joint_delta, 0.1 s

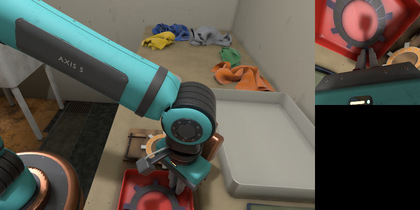R joints 35 5 108 0 67 -57, 571 -360 28, 0 0 -100, -37 93 0, 10. Camera 421 -573 460, 31 73 -61, 93 -37 4

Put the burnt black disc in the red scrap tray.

R500501502500498499510
